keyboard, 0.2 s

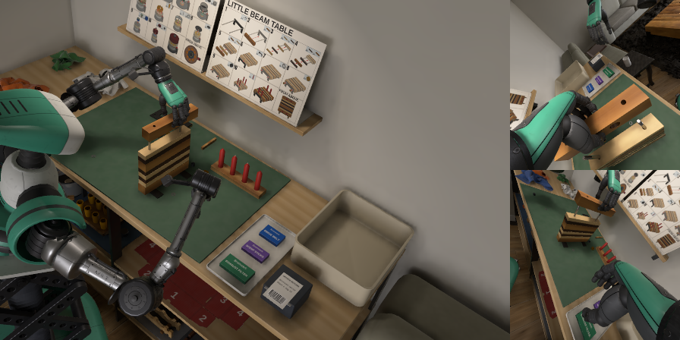R -14 1122 1054, -1 100 -1, 1 1 100, 52, tips 15 13 124, 21 80 126, 4 80 126, -13 81 121, -27 83 109. L -141 1098 1418, 0 100 0, -74 0 67, 33, tips 15 -23 124, 21 -70 125, 4 -71 125, -13 -70 121, -28 -69 109. Base. Camera 2232, 9 67 74, 99 -14 0

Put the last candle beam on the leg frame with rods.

L> a3 w3 x15
